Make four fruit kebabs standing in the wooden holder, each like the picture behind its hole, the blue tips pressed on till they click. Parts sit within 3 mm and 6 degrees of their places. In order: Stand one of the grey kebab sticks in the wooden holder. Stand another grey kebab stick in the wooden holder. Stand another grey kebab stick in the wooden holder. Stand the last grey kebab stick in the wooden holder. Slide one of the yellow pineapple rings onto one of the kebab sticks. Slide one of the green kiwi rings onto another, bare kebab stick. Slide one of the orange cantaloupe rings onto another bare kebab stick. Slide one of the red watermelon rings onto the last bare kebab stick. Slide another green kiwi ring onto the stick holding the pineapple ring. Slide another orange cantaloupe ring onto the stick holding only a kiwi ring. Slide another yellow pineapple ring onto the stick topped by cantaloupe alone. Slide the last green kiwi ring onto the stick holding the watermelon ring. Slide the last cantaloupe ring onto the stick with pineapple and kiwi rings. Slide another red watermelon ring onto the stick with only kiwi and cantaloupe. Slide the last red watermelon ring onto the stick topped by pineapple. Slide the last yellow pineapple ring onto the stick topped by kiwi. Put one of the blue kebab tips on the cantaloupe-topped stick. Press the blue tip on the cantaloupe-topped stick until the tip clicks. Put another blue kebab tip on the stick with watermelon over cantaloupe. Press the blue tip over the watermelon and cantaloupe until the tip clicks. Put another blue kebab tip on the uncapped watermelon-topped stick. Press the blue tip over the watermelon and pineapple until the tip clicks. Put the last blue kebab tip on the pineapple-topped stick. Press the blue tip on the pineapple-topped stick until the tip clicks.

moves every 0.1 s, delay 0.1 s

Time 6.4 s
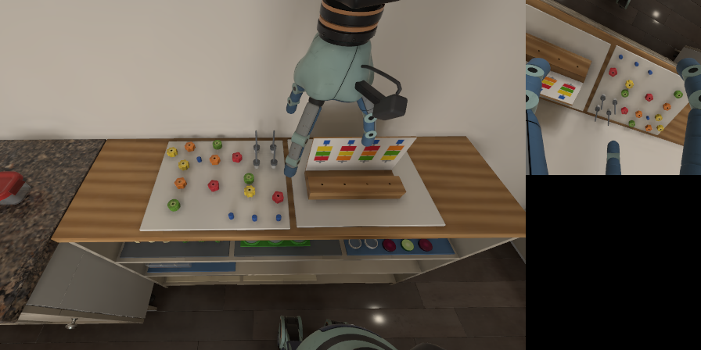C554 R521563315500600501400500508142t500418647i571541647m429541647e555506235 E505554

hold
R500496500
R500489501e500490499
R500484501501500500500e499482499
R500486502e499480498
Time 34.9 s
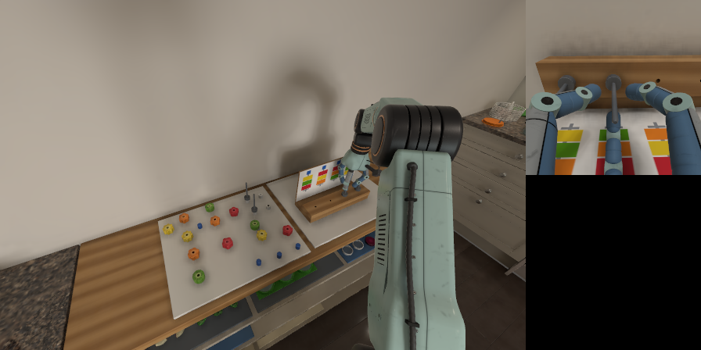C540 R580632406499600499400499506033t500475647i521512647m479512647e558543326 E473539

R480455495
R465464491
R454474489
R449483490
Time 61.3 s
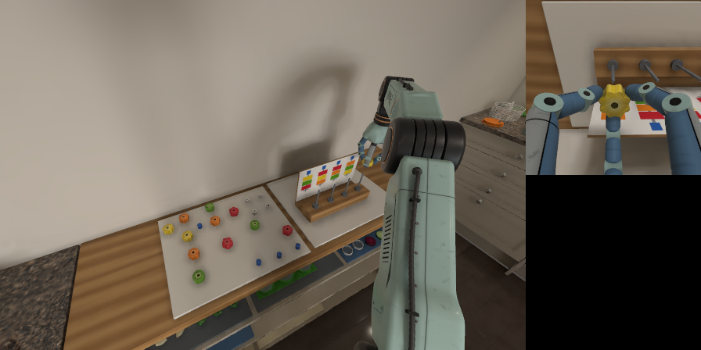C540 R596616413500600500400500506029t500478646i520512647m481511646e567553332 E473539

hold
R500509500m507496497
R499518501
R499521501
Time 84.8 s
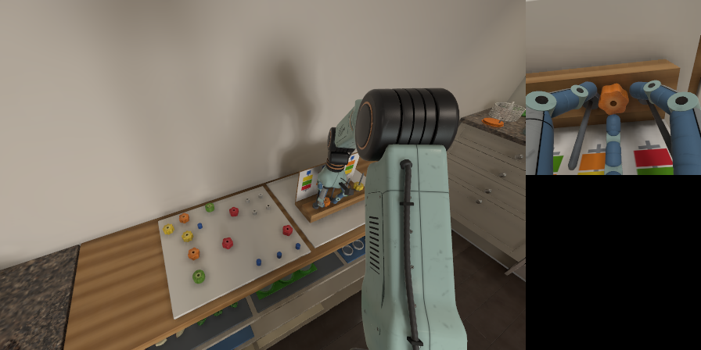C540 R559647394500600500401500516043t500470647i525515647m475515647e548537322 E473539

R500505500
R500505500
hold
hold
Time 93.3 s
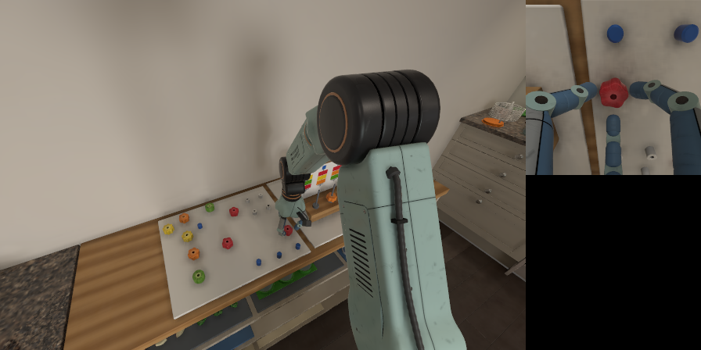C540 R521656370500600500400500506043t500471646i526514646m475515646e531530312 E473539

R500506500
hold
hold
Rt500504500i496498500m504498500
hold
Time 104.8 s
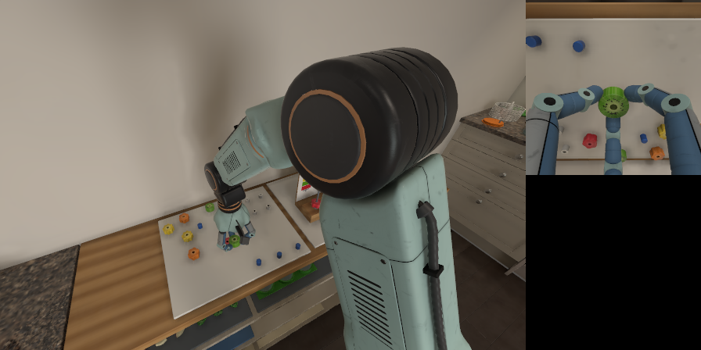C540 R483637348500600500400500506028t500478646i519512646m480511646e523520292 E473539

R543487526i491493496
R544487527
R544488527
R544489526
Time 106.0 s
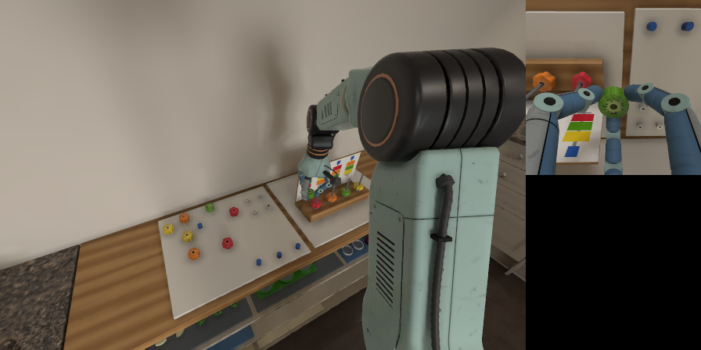C540 R542623382499600499400499506028t500478646i519511646m481511646e541524305 E473539

R545492527
R546492527
R545493527
R545493527
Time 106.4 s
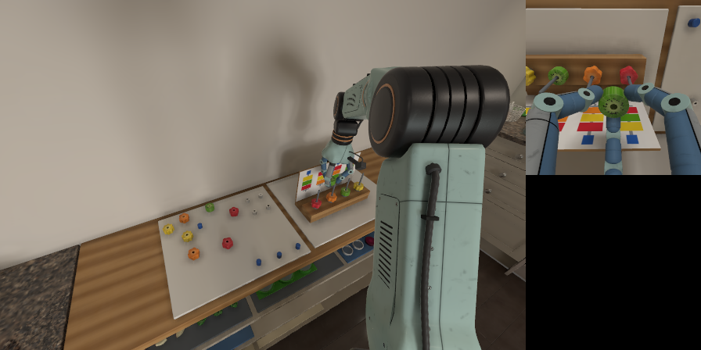C540 R562619394500600499400500506028t500478646i519511646m481511646e550531314 E473539

R545494527
R545495527
R545495527
R541497524
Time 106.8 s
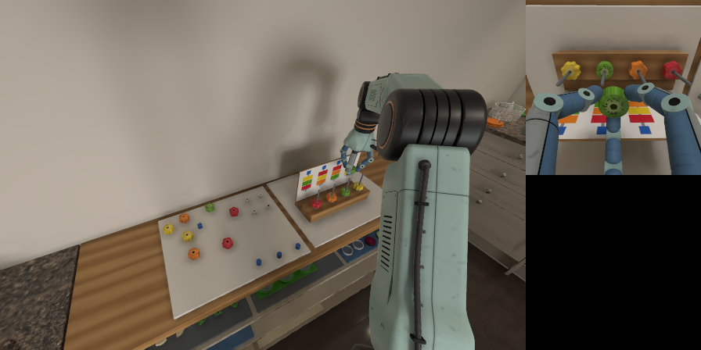C540 R582616405500600499400500506028t500478646i519511646m481511646e560542325 E473539

R535499520
R524501514501500500500
R513503509
R506502504
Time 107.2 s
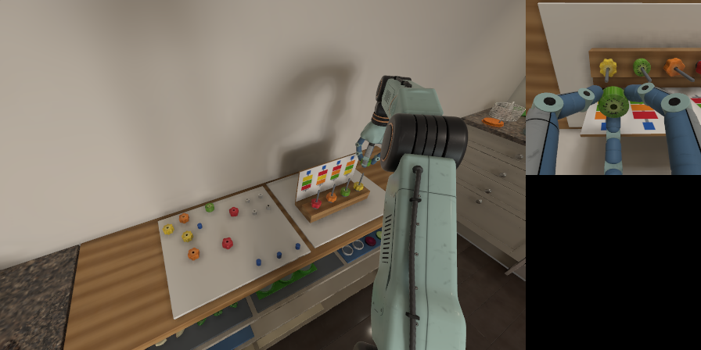C540 R595616413499600500400499506028t500478646i519511646m481511646e567553332 E473539

hold
hold
hold
R499509500
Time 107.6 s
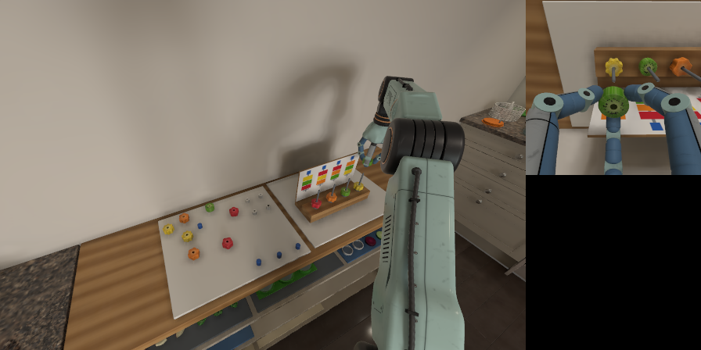C540 R596616413500600500400500506028t500478646i519511646m481511646e567553332 E473539

R499518499
R500521499
R500520500
R500519500
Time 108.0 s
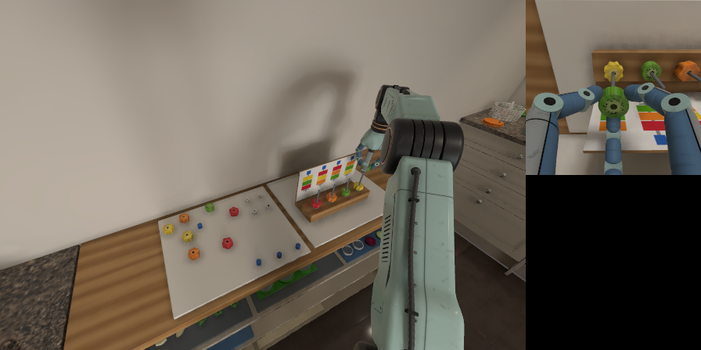C540 R596623413500600500400500506028t500478646i519511646m481511646e567553332 E473539

R500518500
R500516500i489494495m509494496
R500516500
R500521499
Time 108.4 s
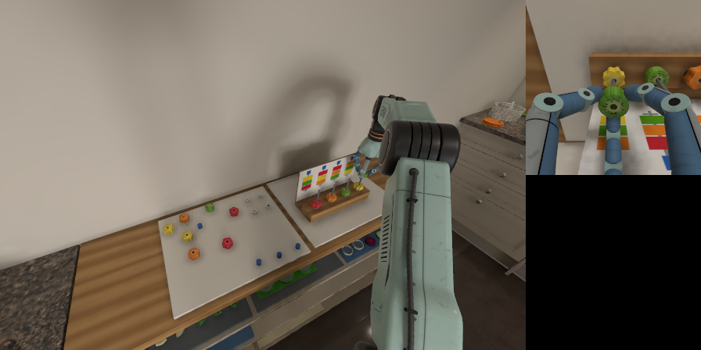C540 R596632413500600500400500506028t500478646i519511646m480511646e567555333 E473539

R500526499
R500523500
R500515500
R500507500
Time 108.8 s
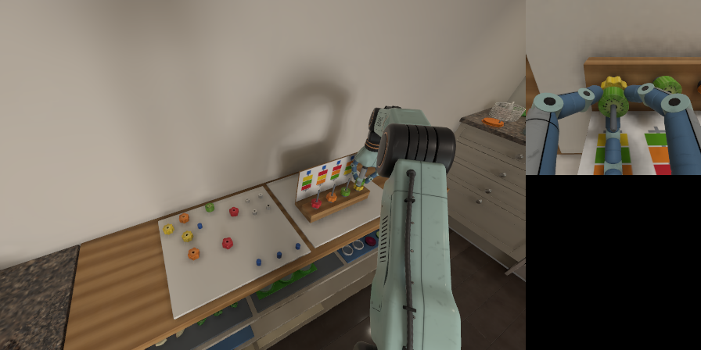C540 R596641413500600500400500506028t500478646i519511646m480511646e567557334 E473539

hold
hold
Rt500506498i493495497m507496498
R500499500t500502499i498498499m502499499
Rt500499500i501501500m499500500
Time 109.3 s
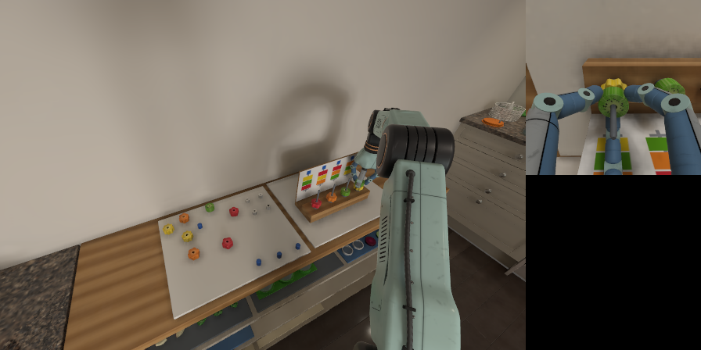C540 R596642413500600500400500506029t500478646i519511646m480511646e567558335 E473539

R500497500t500497500i503502500m497501500
R500492500t500495500i504502500m496502500
R500484500t500493500i506503500m495504500
R498468497t500495500i504502500m497503500
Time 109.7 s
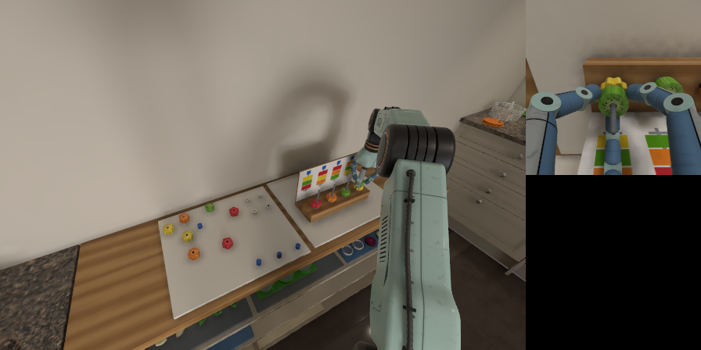C540 R596639413500600500400500506037t500474646i522513646m477512646e567556334 E473539

R494456493500501500500
R482462480500502500500
R469475468500502500500
R461487462499502500500
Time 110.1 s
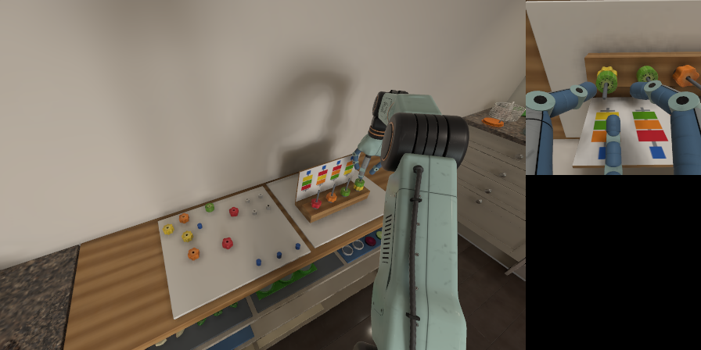C540 R590624407500600501400500508044t500470646i525515646m474515646e561542324 E473539

R458494462499502500500
R457499464499502500500
R455502465499503500500
R454504466
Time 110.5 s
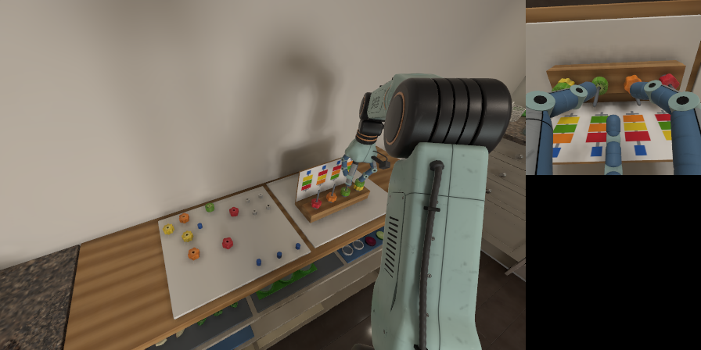C540 R572622391501600500401500511044t500470646i526515646m474515646e551528311 E473539

R454505468500502501500
R453506469500503501500
R453506471499503500500
R452507473499503500500
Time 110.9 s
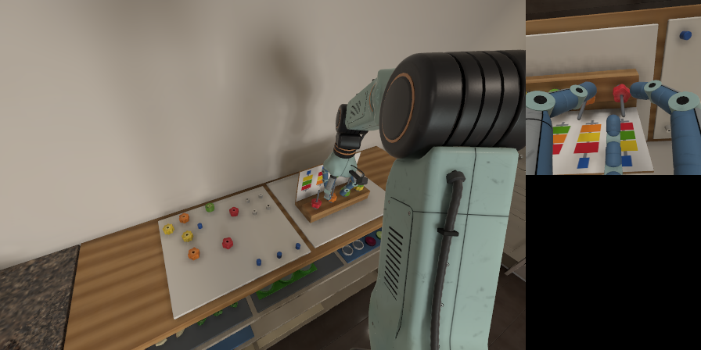C540 R551624377500600501401500515044t500470646i526515646m474515646e542521300 E473539

R451508474499503501500
R451509475499503501500
R450509477500503500500
R449510478500503500500
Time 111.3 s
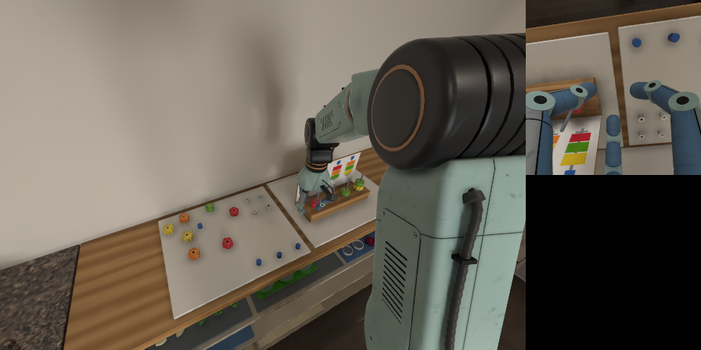C540 R530628366501600500402501520044t500470646i526515646m474515646e536518293 E473539

R449510479500503501500
R449510481499502501500
R448510483499502501500
R447511484500503501500
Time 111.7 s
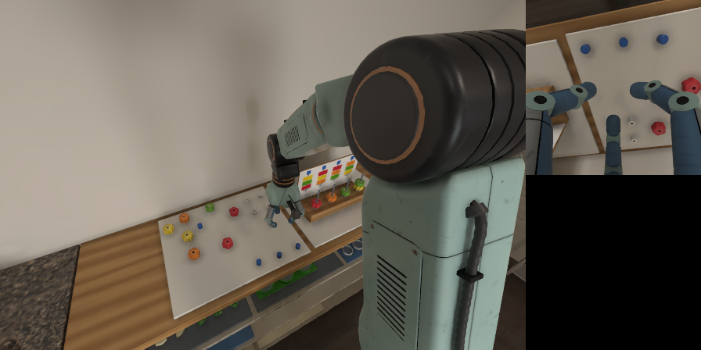C540 R507632357501600500403501523044t500470646i526515646m474515646e529519292 E473539

R447511485500503501500
R447512486499503501500
R447512489500502501500
R446513491500502501500
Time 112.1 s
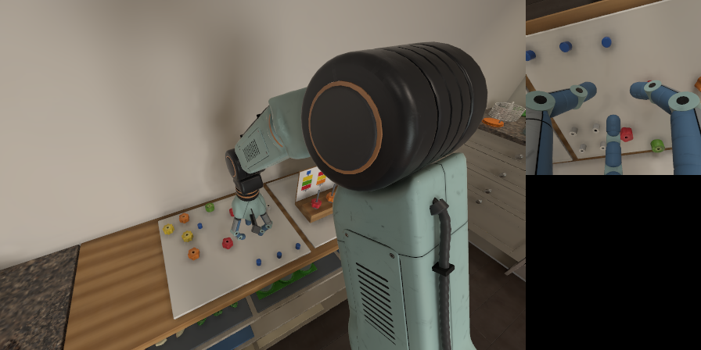C540 R484637351501600500404501528044t500470646i526515646m474515646e519522294 E473539

R446513492500502501500
R446514493500502501500
R446514495500502501500
R452513497500502501500
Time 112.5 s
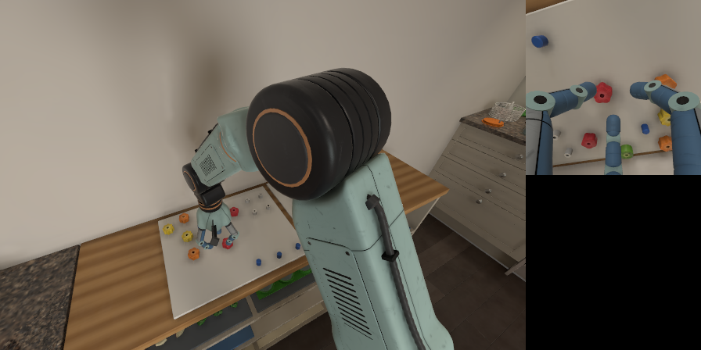C540 R460643347501600500405501531044t500470646i526515646m474515646e506529298 E473539

R459513499500502501500
R472511501
R484508501
R494504500
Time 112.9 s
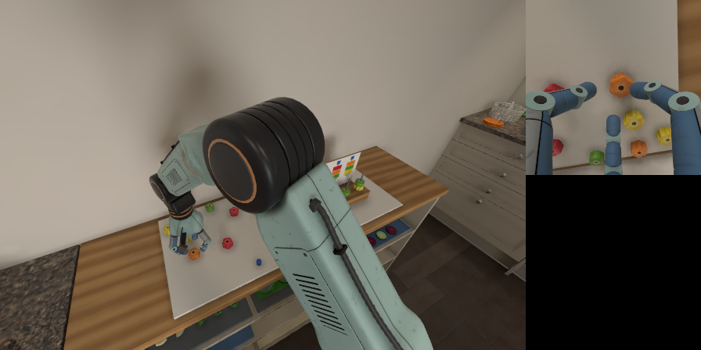C540 R445648347500600500406500533044t500470646i526515646m474515646e498536301 E473539

R499502500500500500500
hold
hold
R499506501
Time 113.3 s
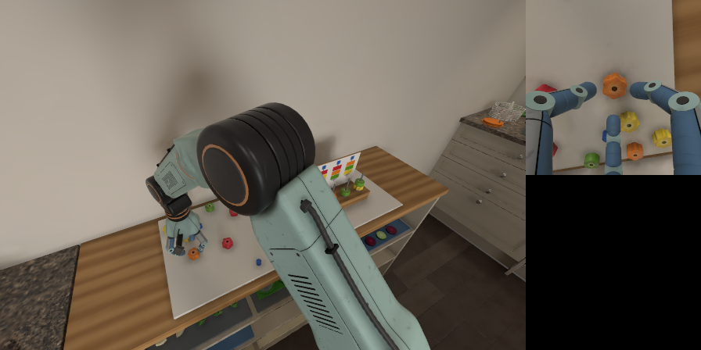C540 R444649347500600500406500533044t500470646i526515646m474515646e497536301 E473539

R499513502
R499518502
R499520501
R500517500
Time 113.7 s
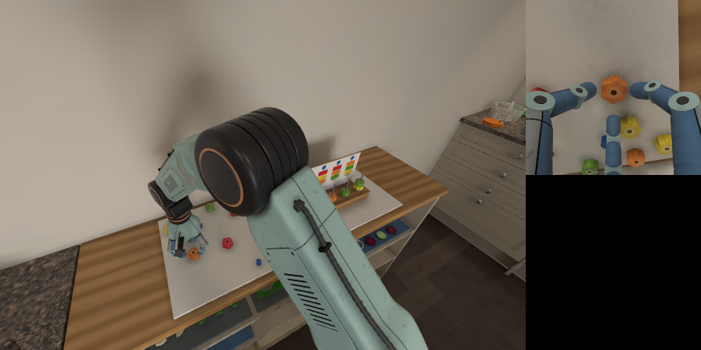C540 R443655347500600500406500533044t500470646i526515646m474515646e495540304 E473539

R500512499
hold
R500502500
hold
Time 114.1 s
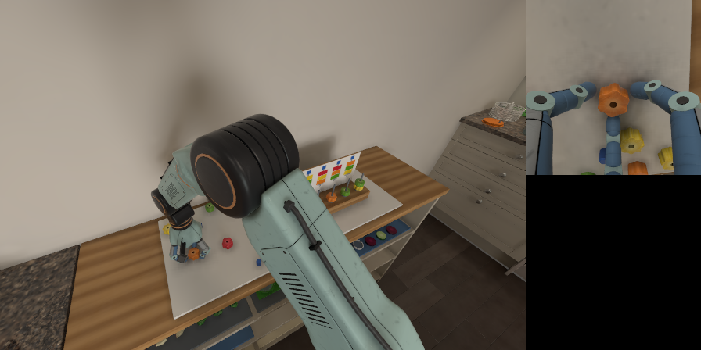C540 R443659347500600500406500533044t500470646i526515646m474515646e494541304 E473539

hold
Rt500504500i496498500m504498500
hold
Rt500504500i496498500m504498500
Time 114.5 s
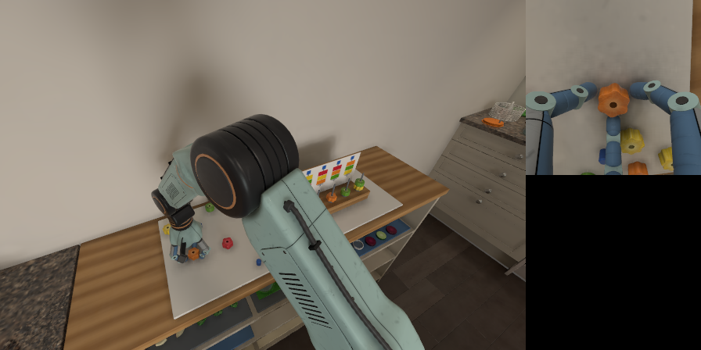C540 R443659347500600500406500533040t500472646i524514646m476514646e494541305 E473539

Rt500504500i496498500m504498500
Rt500504500i496498500m504498500
Rt500504500i496497500m504498500
Rt500501500i499499500m501499500
Rt500504498i495496497m505496497
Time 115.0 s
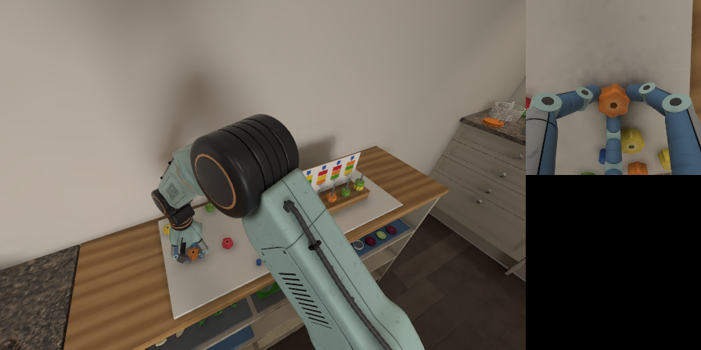C540 R443659347500600500406500533031t500476647i520512647m480512647e494541305 E473539

Rt500507497i491494495m509494495
Rt500508497i489494495m511494495
R501498500t500508497m510495496
R502492500i491495496
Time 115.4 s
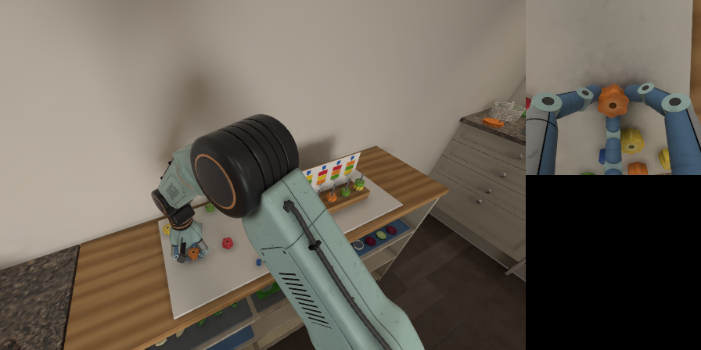C540 R444659347500600500406500533029t500477646i519511646m481511646e494541304 E473539

R505484501
R518474504500499500500
R533468507500498500500
R543468510500498500500
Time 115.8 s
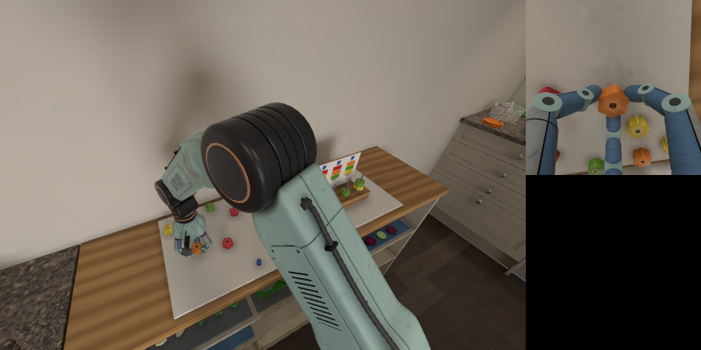C540 R451649349500600500405500531029t500477646i519511646m481511646e502534302 E473539

R547473511500497500500
R548478513499497500500
R549481514499498499500
R549483515500497499500
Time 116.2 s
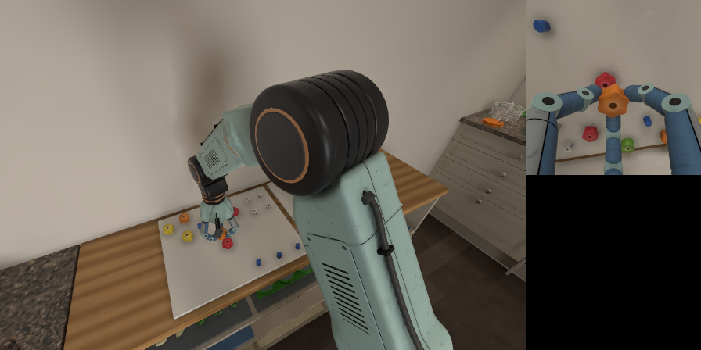C540 R469640354499600500404499528029t500477646i519511646m481511646e512527299 E473539

R550483516500497499500
R550484517500497499500
R550485518500497500500
R549487519500497500500
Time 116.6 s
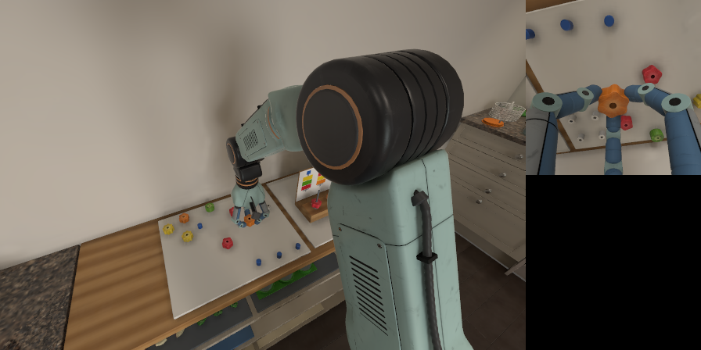C540 R494631362499600500403499523029t500477646i519511646m481511646e525521296 E473539

R550488519500497499500
R550487521500497499500
R549488521500497499500
R549489522501497499500
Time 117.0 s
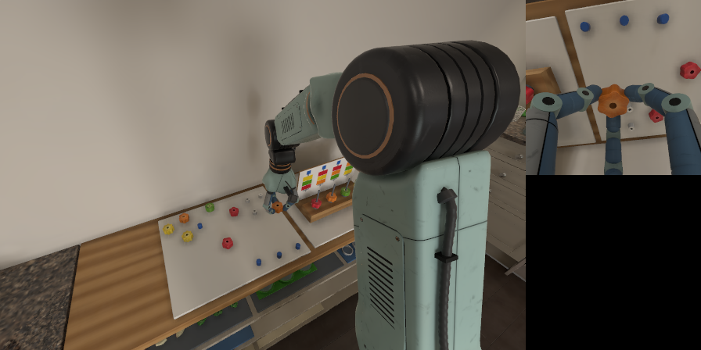C540 R514627369499600500402499519029t500477646i519511646m481511646e531521296 E473539

R549489522501497499500
R549489524500497499500
R549490525500497500500
R547491525500497500500
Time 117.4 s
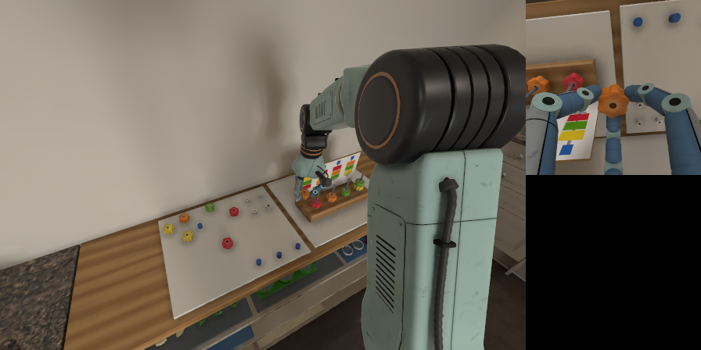C540 R538621380499600500401499514029t500477646i519511646m481511646e539522302 E473539

R548491525500497499500
R548492526501497499500
R547492527501498499500
R547492529500498499500
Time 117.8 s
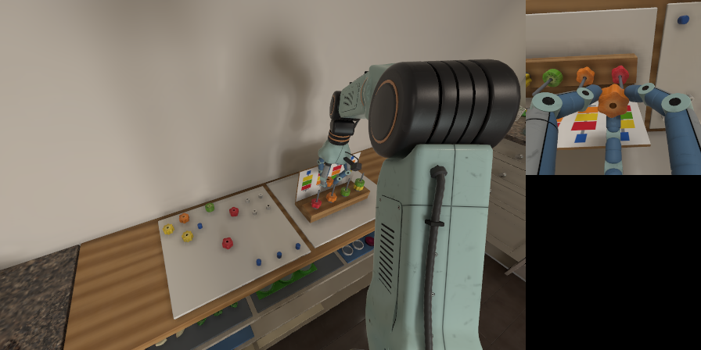C540 R559617392500600500400500510029t500477646i519511646m481511646e547528310 E473539

R544494529500497500500
R541496527
R534498523501499499500
R524501516501499499500
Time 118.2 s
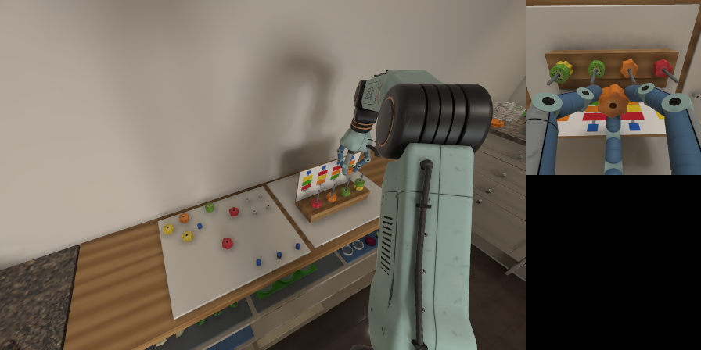C540 R576615403500600500400500507029t500477646i519511646m481511646e555537321 E473539

R514503510
R506503505
hold
hold
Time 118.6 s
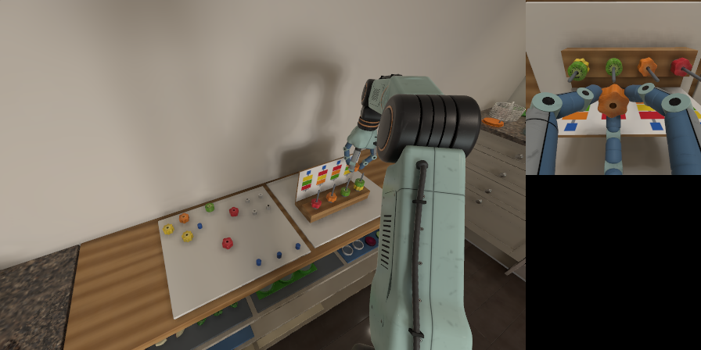C540 R580616406500600500400500506029t500477646i519511646m481511646e558540323 E473539

hold
R499508500
R498517500
R498522500
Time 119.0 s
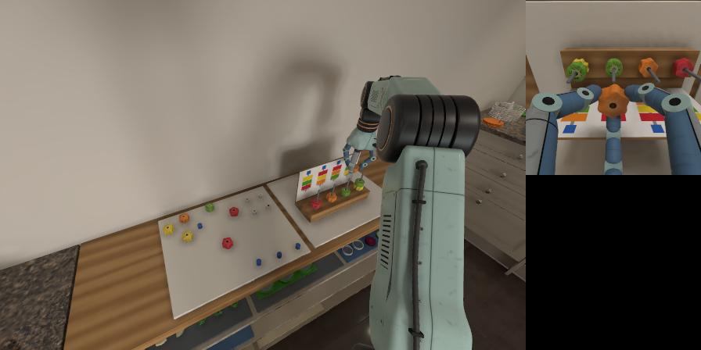C540 R580620406500600500400500506029t500477646i519511646m481511646e557540324 E473539

R499522500
R500519499
R500516499
R500516500
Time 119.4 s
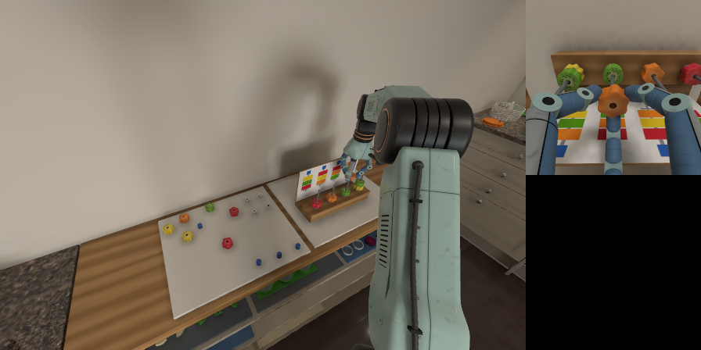C540 R580627406500600500400500506029t500477646i519511646m481511646e558542325 E473539

R500517500
R500522500
R500526500
R500523500
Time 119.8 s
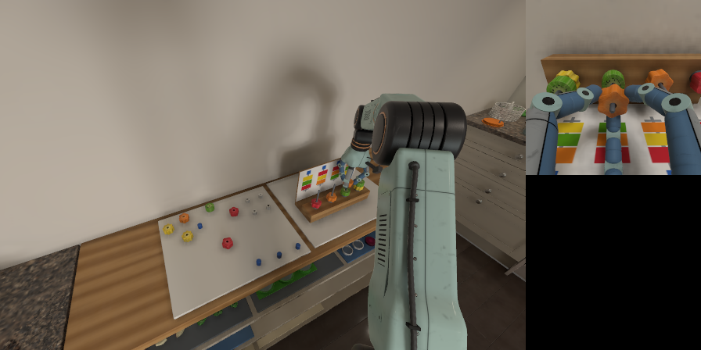C540 R580638406500600500400500506029t500477646i519511646m481511646e558545328 E473539

R500515500
R500507499
hold
hold
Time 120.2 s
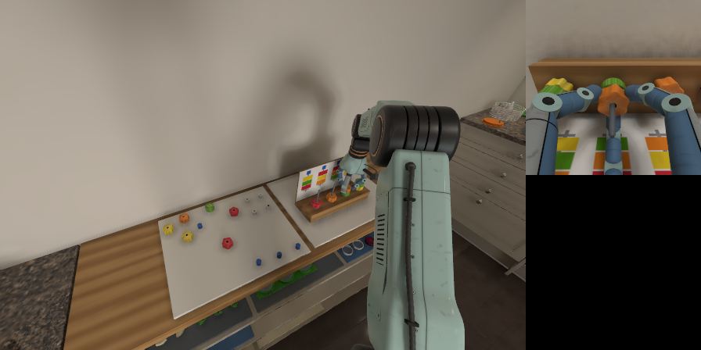C540 R580642406500600500400500506029t500477646i519511646m481511646e558546328 E473539

hold
hold
R500499500t500506497i493496497m506496497
Rt500502499i498498499m502499499
